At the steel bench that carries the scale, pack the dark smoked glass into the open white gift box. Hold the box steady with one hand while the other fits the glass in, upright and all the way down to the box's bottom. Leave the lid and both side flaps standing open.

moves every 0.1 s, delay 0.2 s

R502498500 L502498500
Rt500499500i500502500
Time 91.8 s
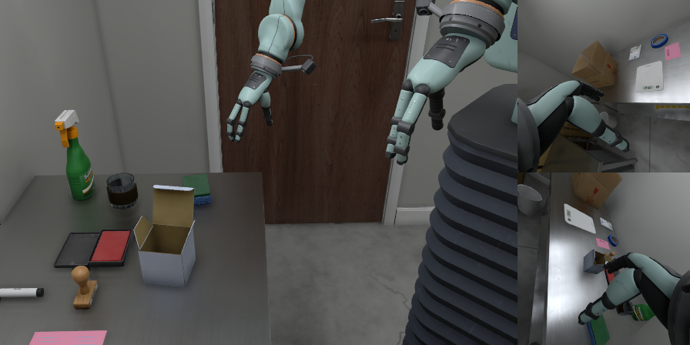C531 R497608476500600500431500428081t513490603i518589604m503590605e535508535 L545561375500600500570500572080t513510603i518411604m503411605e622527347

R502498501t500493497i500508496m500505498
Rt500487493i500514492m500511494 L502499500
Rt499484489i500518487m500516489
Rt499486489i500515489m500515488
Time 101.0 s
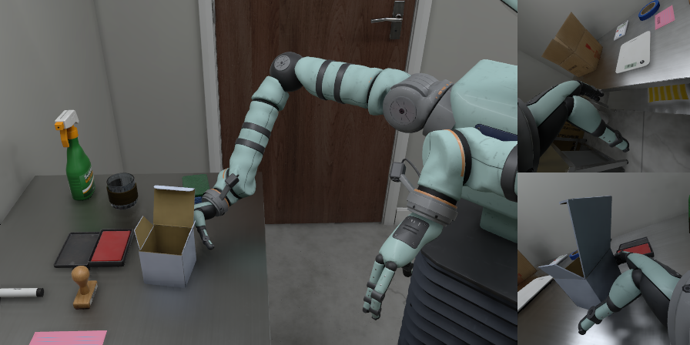C531 R460658444494535406400500507081t510484600i518610589m503611591e519593524 L545620375500600500570500572080t513510603i518411604m503411605e614563339

Rt501509503
Rt499510503
Rt498510502
Rt498509502 Lt500503499i500496498m500498499
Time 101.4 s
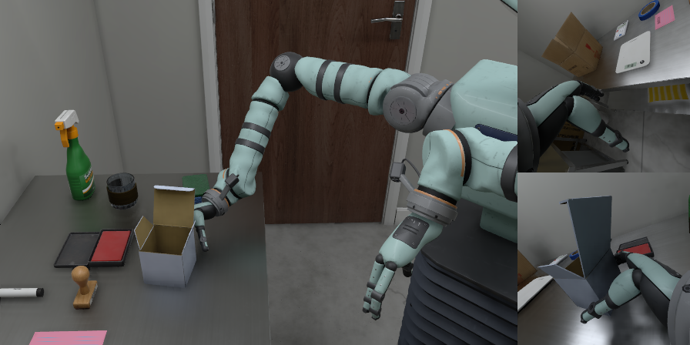C531 R460658444494535406400500507081t511495604i518610589m503611591e519593524 L545620375500600500570500572080t513510603i518411604m503411605e614563339

Rt497509501 Lt500510495i500489494m500493496
Rt497509501 Lt498515491i500484490m500487492
Rt496509500 Lt500517488i500483488m500486491
Rt498509500 Lt500512490i500487490m500486490
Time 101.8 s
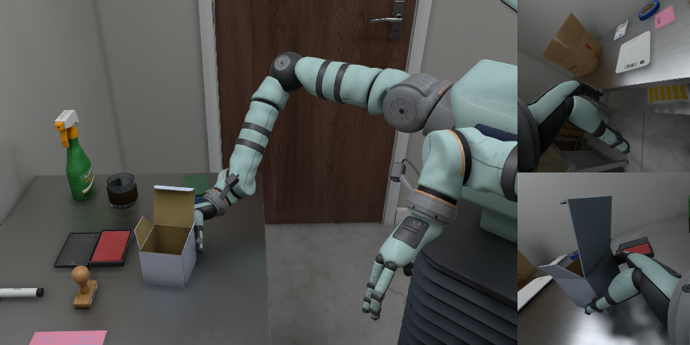C531 R460658444494535406400500507081t508506606i518610589m503611591e519593524 L545621375500600500570500572080t513517601i518406602m503406603e614563339

Rt499509500 Li500492492
Rt501507500 Lm500495495
Ri500499501 Li500498498m500498498
Ri500498502
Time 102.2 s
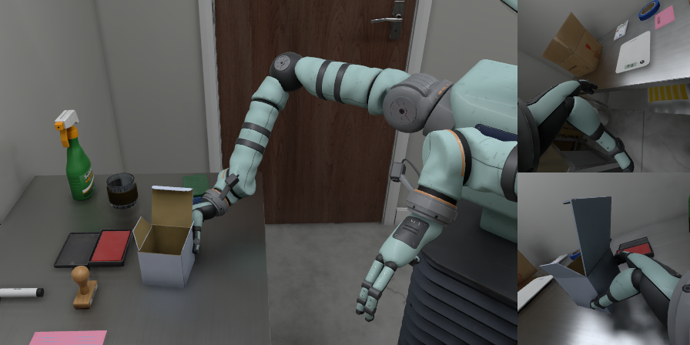C531 R460658444494535406400500507081t505515607i518611589m503611591e519593524 L545621375500600500570500572080t512531590i518391591m503391592e614563339

R502498499t501503500i500497502
R506497496499502500500
R510497492499504500500
R514497489500506500500
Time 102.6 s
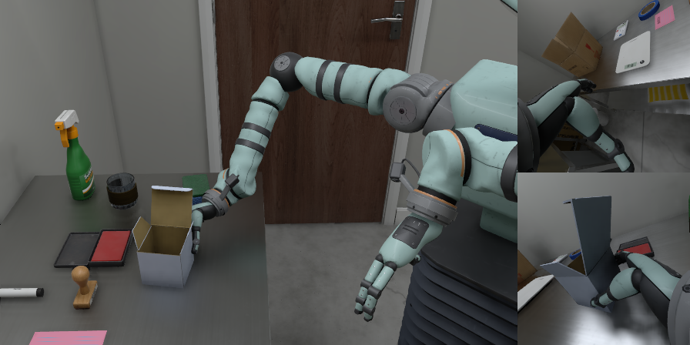C531 R461658443493534406400500508081t506515607i518611589m503611591e519594524 L545621375500600500570500572080t512531589i518390590m503390591e614563339

R518498485500507500500
R521498482500509500500t500504500
R523498479500510500500
R525499478500510500500
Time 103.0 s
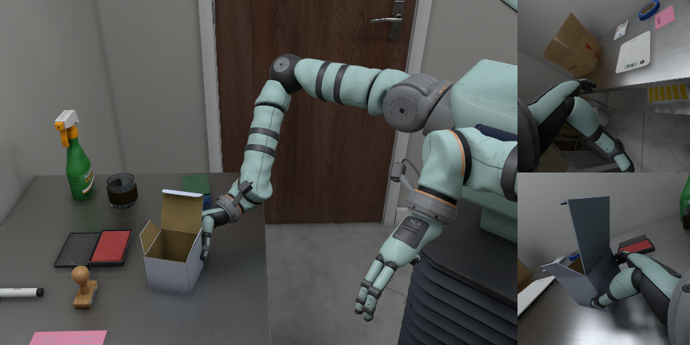C531 R467657437482534408402500519081t506515607i518611589m503611591e518596523 L545621375500600500570500572080t512531589i518390590m503390591e614563339

R525498478501511500500
R526498477501511500500
R526499477500510500500
R524499478500510501500
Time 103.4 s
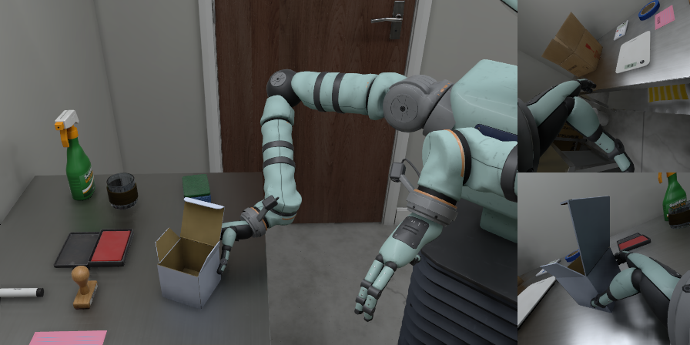C531 R478657427467535412407501536081t505515607i518611589m503611591e516606519 L545621375500600500570500572080t512531589i518390590m503390591e614563339

R522498479500510501500
R519497481500509500500
R516498485500507500500
R513499489500505500500
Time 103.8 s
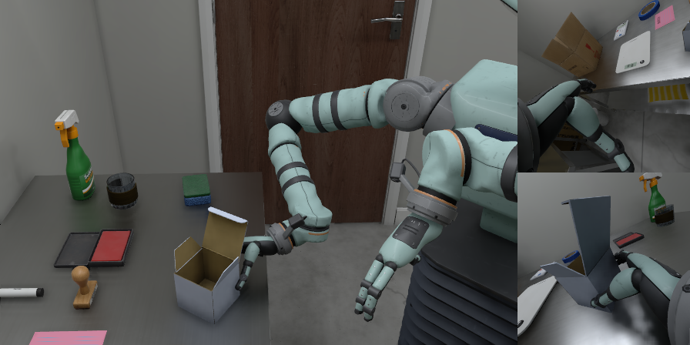C531 R486657418454535418413500549081t505515607i518611589m503611591e516622510 L545621375500600500570500572080t512531589i518390590m503390591e614563339

R509498492500504500500
R505498496
hold
hold
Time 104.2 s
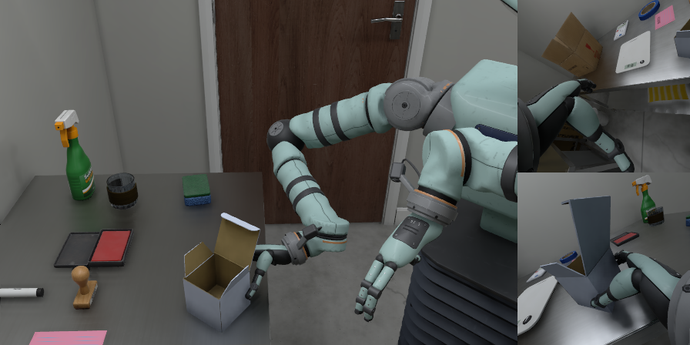C531 R490658414449535421416501555081t505515607i518611589m503611591e517628505 L545621375500600500570500572080t512531589i518390590m503390591e614563339

hold
hold
hold
R500498500
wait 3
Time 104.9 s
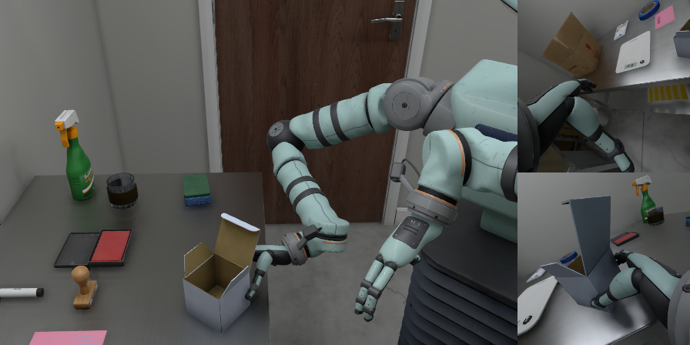C531 R490658414449535421416501554081t505515607i518611589m503611591e517628505 L545621375500600500570500572080t512531589i518390590m503390591e614563339

Rt500502500i500499501
R501498501t501500500i500500501
Rt500499500i500499500
Rt500498500i500499500
R500498501500500501500t500498500
R501498501t500496500
R504496505t502479495i500500501
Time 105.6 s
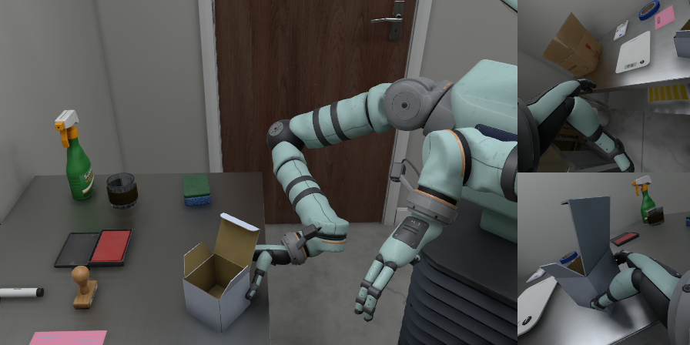C531 R489658415449535421416501554081t505513606i518611588m503611591e517628505 L545621375500600500570500572080t512531589i518390590m503390591e614563339

R508493511t503469491
R511490516t504466486i500499501
R513489517t505475487
R512489516t504486491
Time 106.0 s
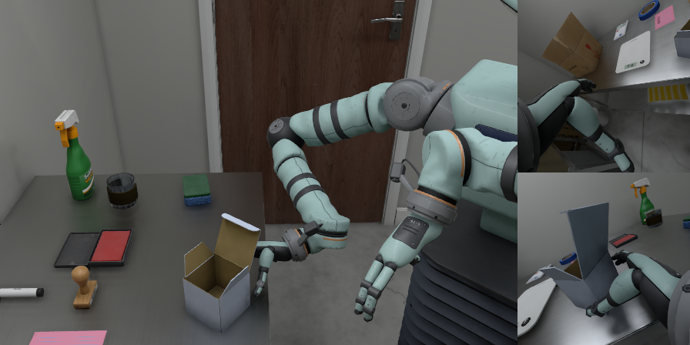C531 R491656418449535421416500554081t508490602i518611589m503611591e517625509 L545621375500600500570500572080t512531589i518390590m503390591e614563339

R509490513t503494495
R505493507t501497497
Rt501498498
hold
